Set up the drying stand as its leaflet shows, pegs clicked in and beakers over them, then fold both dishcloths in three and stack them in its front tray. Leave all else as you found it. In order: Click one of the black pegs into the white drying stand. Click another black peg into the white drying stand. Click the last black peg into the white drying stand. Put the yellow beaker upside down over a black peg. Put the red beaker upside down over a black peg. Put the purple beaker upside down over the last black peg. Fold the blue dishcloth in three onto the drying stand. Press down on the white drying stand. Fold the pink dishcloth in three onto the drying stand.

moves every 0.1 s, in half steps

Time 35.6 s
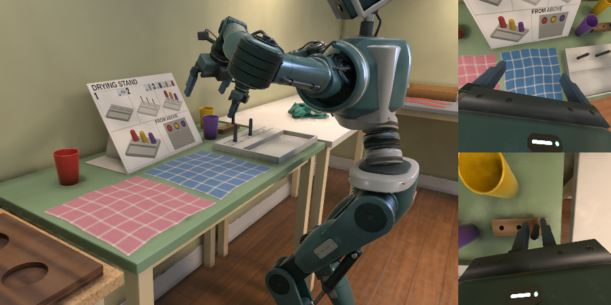C518 R504598673468594513539500592019e593524655 L483550530466582546580500560110e511517431

hold
hold
hold
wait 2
R500474500
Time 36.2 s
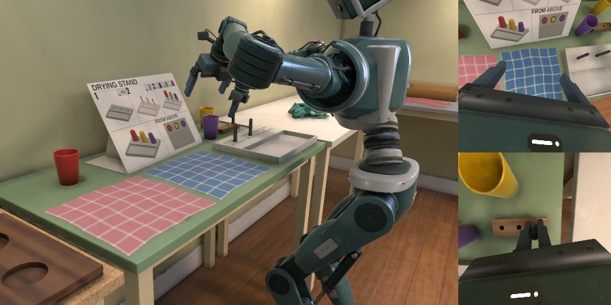C518 R504598673468594513539500592013e593524655 L483550530466582546580500560110e511517431

R506448498e513468502
R526442482e534454507
R551454465e556458514
R571474449
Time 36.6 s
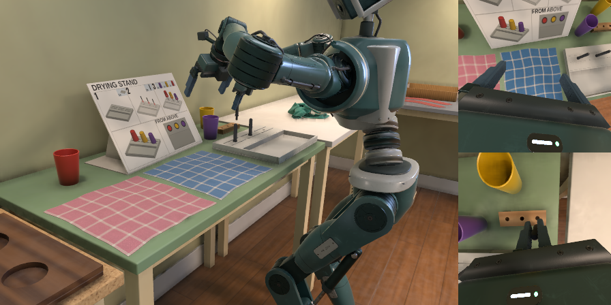C518 R510588669468594514539500592013e600516657 L483550530466582546580500560110e511518431

R582494439
R586506431
R585508429
R581508431e567512510
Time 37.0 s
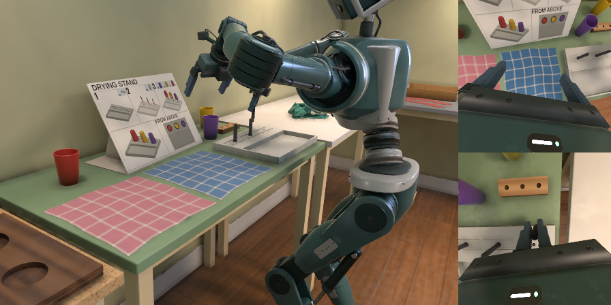C518 R528587655468594514539500592013e616513660 L483550530466582546580500560110e511518431

R575510437e558518507
R555514453
R534516471
R516512486
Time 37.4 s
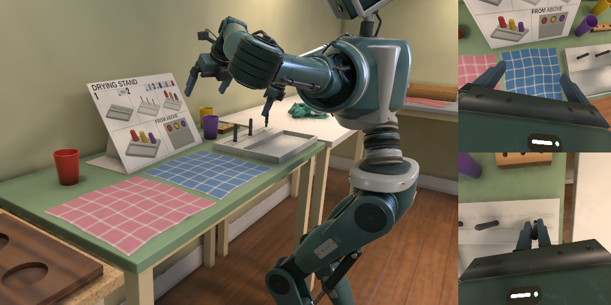C518 R540590645468594513539500592013e626516661 L483550530466582546580500560110e511518431

hold
hold
hold
R496500501
R492500503
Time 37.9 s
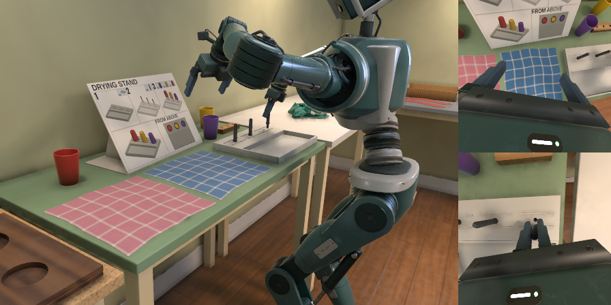C518 R541590644468594513539500592013e626516661 L483550530466582546580500560110e511518431

R491500503
R491502503
R489502504
R488500502
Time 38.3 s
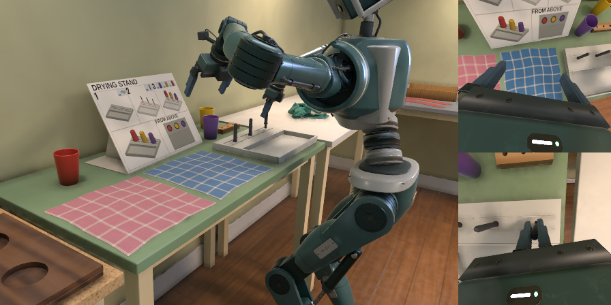C518 R538591645468594513539500592013e624516661 L483550530466582546580500560110e511518431

R490500501
R494504502
R496510501
R498512501
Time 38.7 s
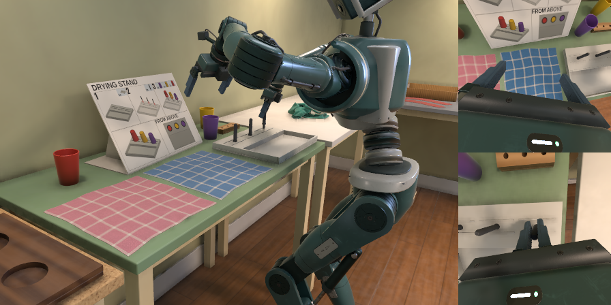C518 R537592645468594513539500592013e622516661 L483550530466582546580500560110e511518431

R500512500
R502510499
R502510499
R500512500
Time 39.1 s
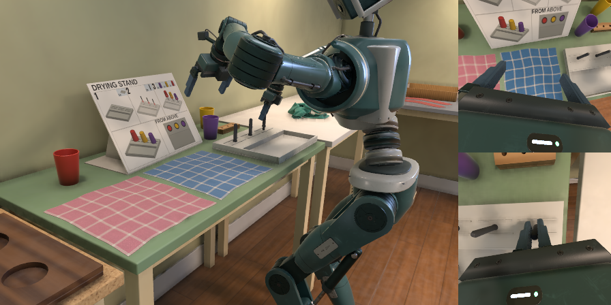C518 R537594645468594513539500592013e621517661 L483550530466582546580500560110e511518431

R500512500
R501514502
R501516502
R500516500
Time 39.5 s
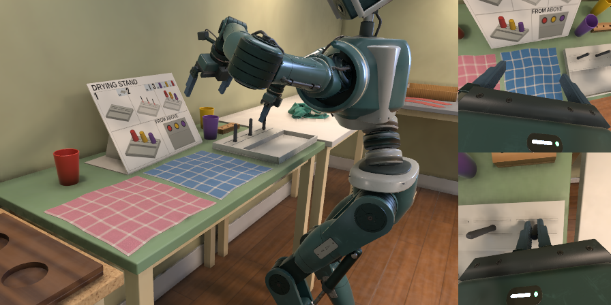C518 R537596645468594513539501592013e621518661 L483550530466582546580500560110e511518431

R500516500
R500520500
R501522502500500500500
R501524502
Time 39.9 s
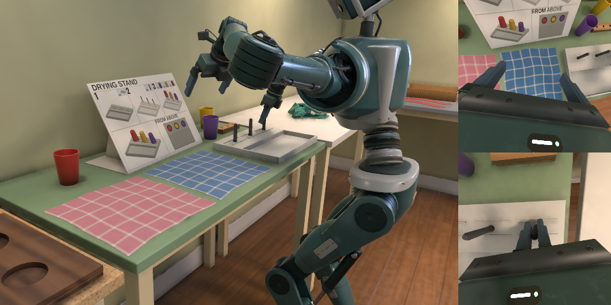C518 R537597645468594513539500592013e621519661 L484550530466582546580500560110e511518431

R501524502
R499502503
hold
hold
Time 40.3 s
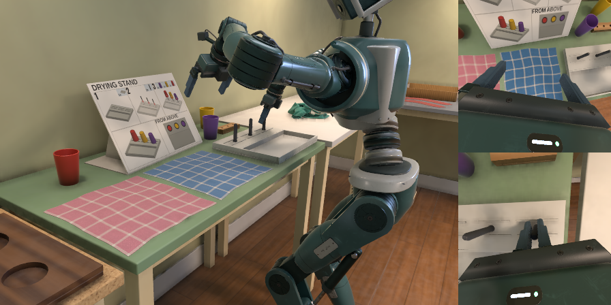C518 R537597645468594513539501592013e621519661 L483550530466582546580500560110e511518431

hold
hold
hold
R500500500
R500496500
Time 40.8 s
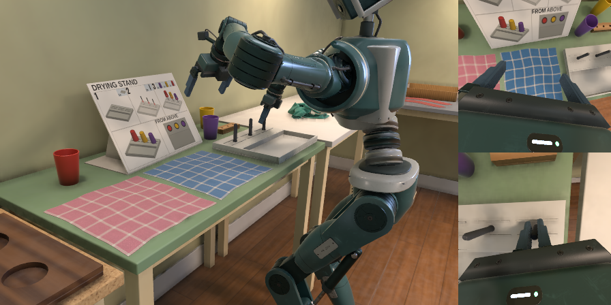C518 R537597645468594513539500592013e621519661 L483550530466582546580500560110e511518431

hold
hold
R500500500
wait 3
R500500500500500500519
hold
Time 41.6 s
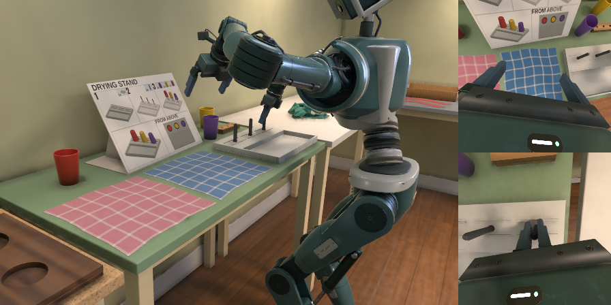C518 R537597645468594513539500592013e621519662 L483550530466582546580500560110e511517431

hold
hold
R500498500 L501500502500500500497
R498478501 L505496515504494492500
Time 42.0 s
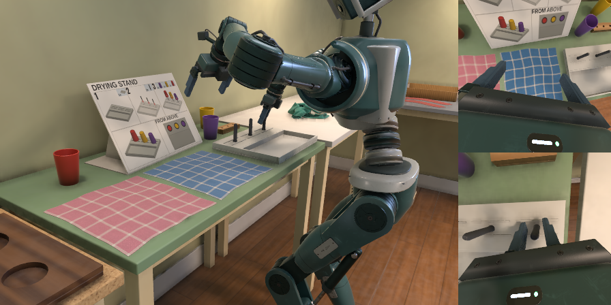C518 R537597645468594513539500592032e621519661 L483550530466582546580500560108e511517431

R493454505 L514488533511488483495e485474522
R471438515501500504500 L521480554517482475500e475470530
R445436524503500509500 L529476568520478467495
R422450532507500514500 L531472576523476464500
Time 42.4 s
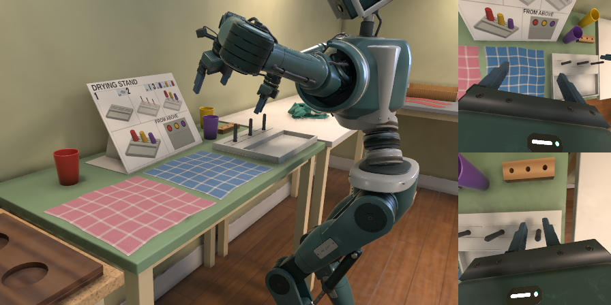C518 R530585648465593514539501592032e620515661 L488546541474582551570479569098e507510438

R408466539509500518500 L530470578525474463495
R400476542509500520500e443494490 L530470578525474463500
R398480543510500522508 L530470578524474462495
R397484543511500524500 L530468578524474462500
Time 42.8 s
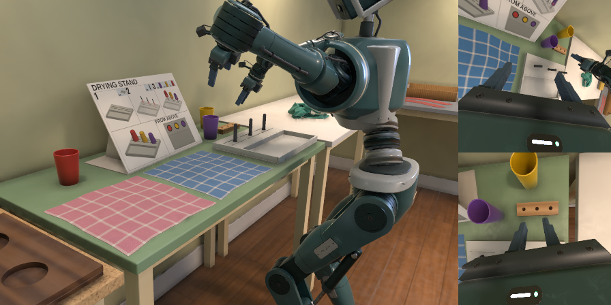C518 R512580656454587519539500592032e608514659 L494541556484579560549454574088e502501449

R397490545511500524531 L530468578527474463495e489468546
R405504543510500522500 L530468578525474463500e492466548
R415522537510500522539 L530468577525474463496e492468550
R437532527509500518500 L529468575525476463500e494472549
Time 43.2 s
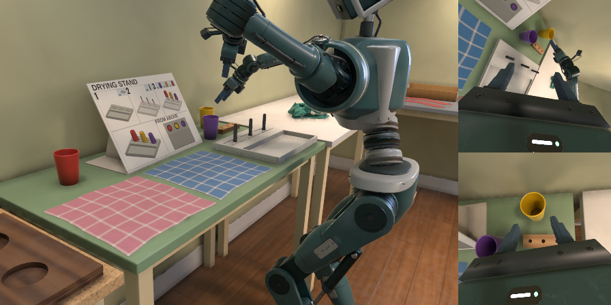C518 R489580665439575526539500592066e595519656 L501533575492569572513429569079e500494460

R460534519507500513500 L527470569522478467500
R480522509503500508500 L521476554518482472500
R494510502501500504500 L514482540514486480500
L508490523509492488500
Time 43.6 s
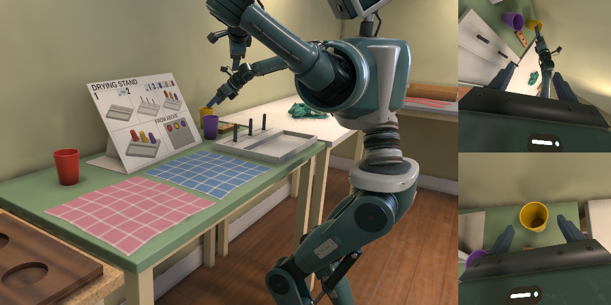C518 R483584668435571527539500592087e591523654 L505528587494560580488420559079e499489469

L503496508503498497497
hold
hold
hold
hold
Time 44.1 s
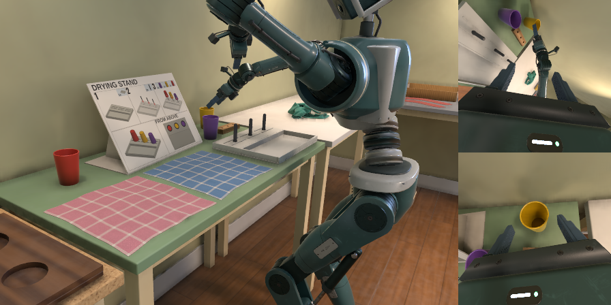C518 R483584668435571528539500592087e591523654 L505527588494559581486420558076e499488470

R487518507
R475538513
R461552516
R455552518
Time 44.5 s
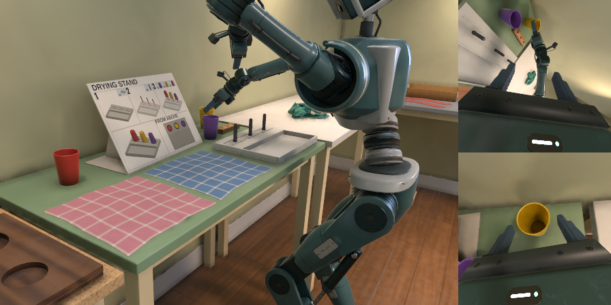C518 R480590669435571528539500592087e586528652 L505527588494559580486420558076e499488470

R461544516
R471532515
R484516508
hold
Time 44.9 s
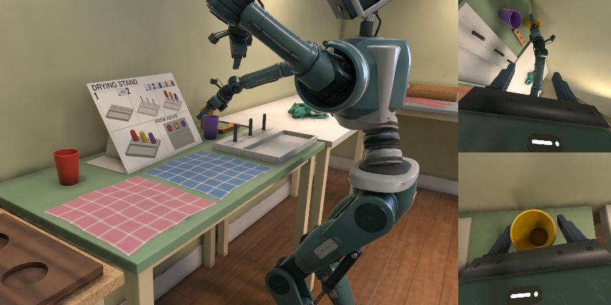C518 R472599673435571527539500592087e578535647 L505527588494559580486420558076e499488470

hold
R500500500500500500460
R501500502500500500460
R500500500500500500460
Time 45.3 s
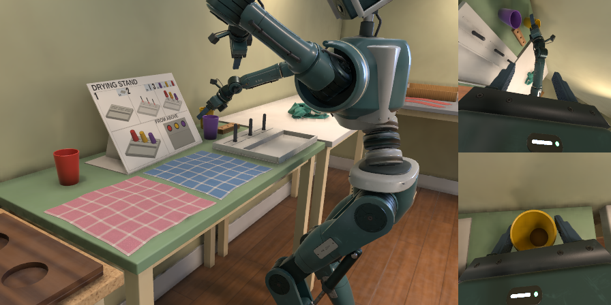C518 R472599673435571528539500592073e578535647 L505527588494559581486420558076e499488470

R500500500500500500460
R500500500500500500460
R500500500500500500490
R500500500500500500490
R500500500500500500490
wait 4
R502472499
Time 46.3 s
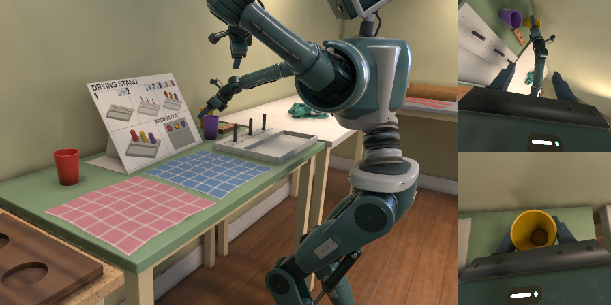C518 R472599673435571528539500592066e578535647 L505527588494559581486420558076e499489470

R504446494496502499500
R516430479479510495500e515454512 Le500500500
R527434463462516488500e517454511
R534438454452518485500
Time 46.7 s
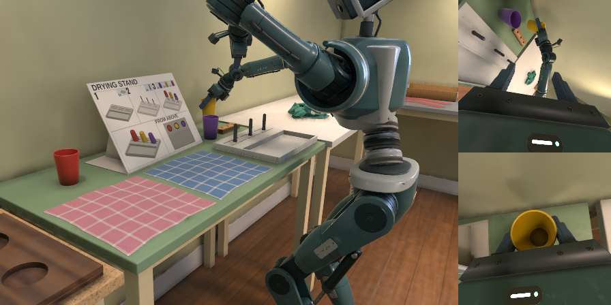C518 R475586668439577521545511588066e582527649 L505527588494559581486420558076e499489470

R537444450448518487500
R536444447448518487500
R536444447448518485500
R536444447448520485500
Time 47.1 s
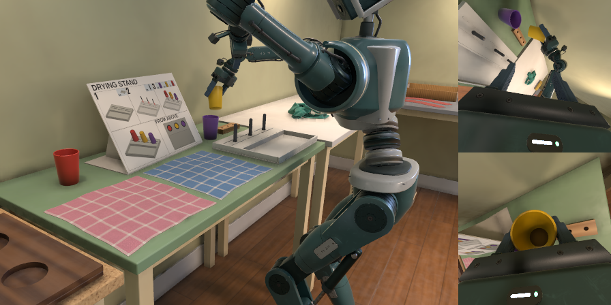C518 R483573658449586498559537572066e586521651 L505527588494559581486420558076e499489470

R537446449450520486500
R537448444450520486500
R537452444448520485500
R539454442448518485500
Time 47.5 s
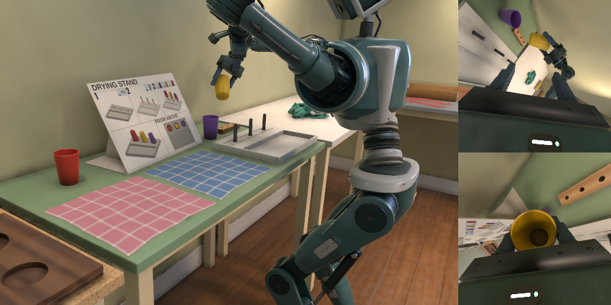C518 R491562646456586473573552545066e590519653 L505527588494559581486420558076e499489470

R540458441448518487500
R542462438448520487500
R544468438448520485500
R545472437448520485500
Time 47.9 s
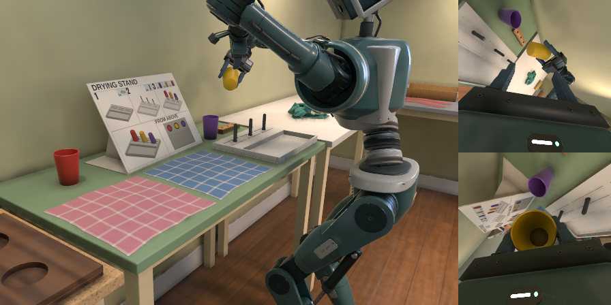C518 R500554633459575448583555513066e598520657 L505527588494559581486420558076e499489470

R547476434448518485500e551516518
R542480432448518485500e548514515
R535480432450520486500e547518513
R525478434450520486500 L500500500
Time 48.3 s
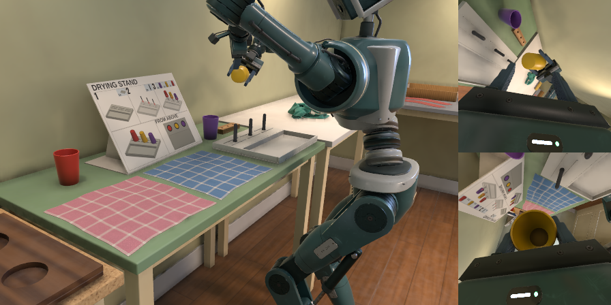C518 R509549619457556430588544481066e608524660 L505527588495559581486420558076e499489470

R512474434448518487500
R493472434450518486500
R482472438455518486500
R480476450464514489500
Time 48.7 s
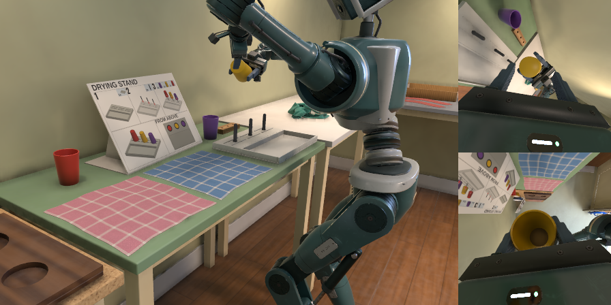C518 R509543605451533420587523456066e611528661 L506527588494559581486420558076e499489470

R484484467475510494500
R490492484
R496498495496500499500
hold
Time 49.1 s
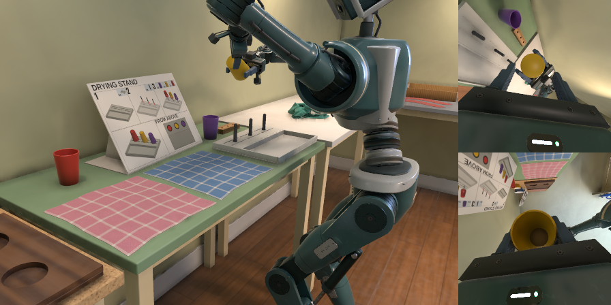C518 R507541600448525418585515450066e609530661 L506527588494559581486420558076e499489470

R500500500500500500500
hold
L501502502
L498514513
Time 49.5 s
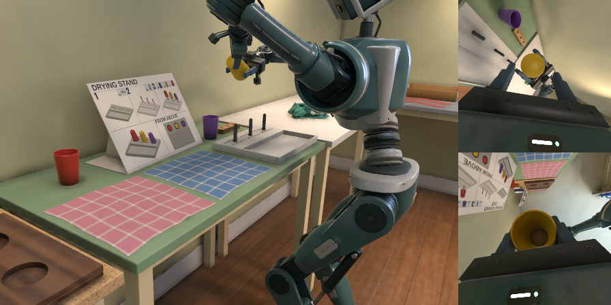C518 R507541600448525418585515450066e609530661 L506527588494559581486420558076e499489470

L495528527
L495536540
L497536546e495490553
L498530541
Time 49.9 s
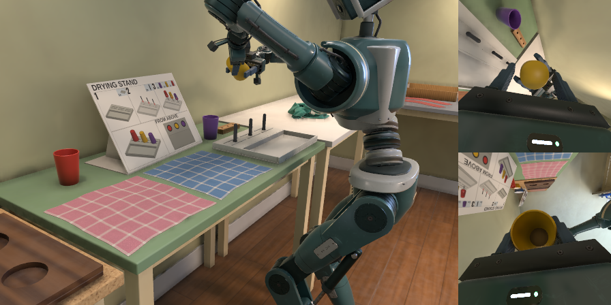C518 R506541600448525418585515450066e609530661 L505533595494559580486420558076e498488479

L497522529
L498510513
hold
R502500499 L500500500
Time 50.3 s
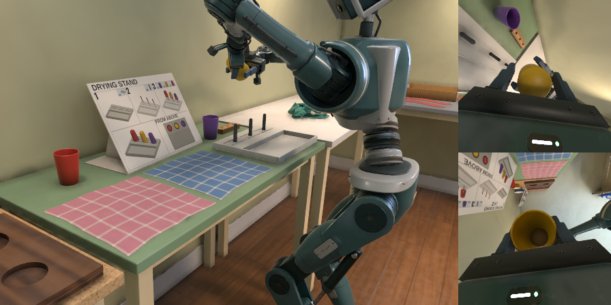C518 R507541600448525418585515450066e609530661 L504537600494559581486420558076e497487483

L500500500500500500460
L500500500500500500460
L500500500500500500460
L500500500500500500460
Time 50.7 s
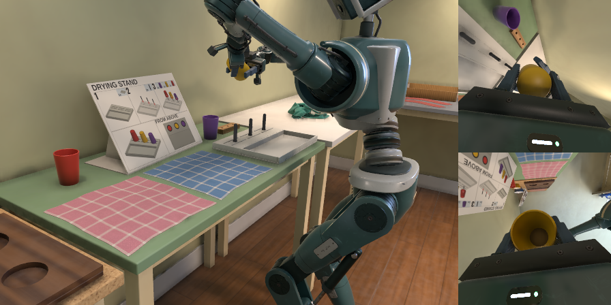C518 R507541600448525418585515450066e609530661 L504537600494559581486420558058e497487483

L500500500500500500490
L500500500500500500490
L500500500500500500490
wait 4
R500500500500500500522
hold
hold
